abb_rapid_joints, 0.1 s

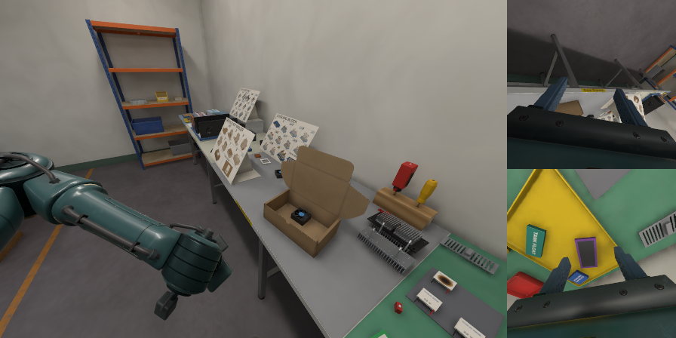R joints 55 101 -72 80 87 -71 69, 287 -702 118, 0 -21 -98, 100 7 -1, 74. L joints 97 30 -108 138 52 -95 64, 375 107 153, 58 11 -81, 57 66 50, 80. Torso joints 394. Base. Camera 120 1 546, 86 1 -50, 1 -100 0
T_ROB_R: MoveAbsJ [54.7,100.7,-71.8,80.3,87.2,-70.7,68.7], vmax, fine, tool0;
T_ROB_R: g_MoveTo 74.4;
T_ROB_L: MoveAbsJ [96.7,29.7,-107.6,138.1,52.2,-95.0,64.3], vmax, fine, tool0;
T_ROB_L: g_MoveTo 79.9;
Set_torso [393.8];
Set_base [0.0,0.0,0.0];

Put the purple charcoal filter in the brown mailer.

T_ROB_R: MoveAbsJ [53.7,96.9,-72.8,66.3,90.3,-69.0,61.4], vmax, fine, tool0;
T_ROB_L: MoveAbsJ [96.7,29.7,-107.6,138.1,52.3,-95.1,64.3], vmax, fine, tool0;
Set_base [0.1,0.1,0.0];
